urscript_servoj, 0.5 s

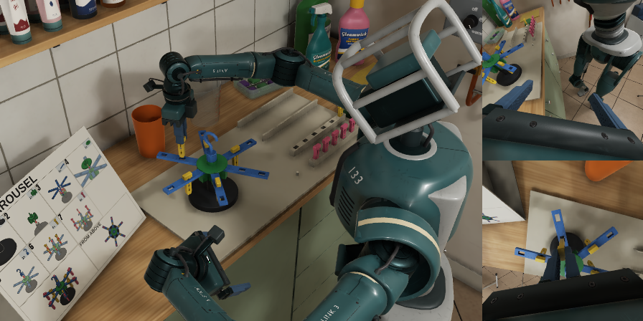R joints 95 29 -82 66 -91 102 40, 575 -198 198, 0 -1 -100, -5 -100 1, 11. L joints 104 66 -110 109 -33 73 -117, 348 173 185, -37 -71 -59, -65 66 -38, 110. Torso joints 449. Base. Camera 138 927 1091, 19 -75 -63, -97 -24 0
servoj([1.6500, 0.4982, -1.4292, 1.1480, -1.5848, 1.7723, 0.7021]) # right
rq_move(230) # right
servoj([1.8147, 1.1526, -1.9191, 1.9030, -0.5691, 1.2822, -2.0357]) # left
rq_move(0) # left
set_torso([0.449])
set_base([0.000, 0.000, 0.0000])

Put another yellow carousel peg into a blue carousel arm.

servoj([1.6187, 0.5124, -1.4341, 1.1639, -1.5918, 1.7437, 0.7157]) # right
rq_move(255) # right
set_base([0.000, 0.000, 0.0001])
